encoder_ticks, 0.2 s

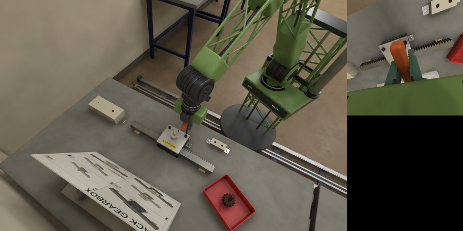R joints -5 30 102 0 48 -17, 811 71 128, -1 0 -100, -37 93 1, 17. Torso joints 537. Base. Camera 1103 368 763, -35 -48 -81, -84 55 4
1988,2387,3211,2053,2598,1859,17,537,0,0,2048

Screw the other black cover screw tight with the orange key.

1989,2387,3211,2054,2596,2084,0,537,0,0,2048
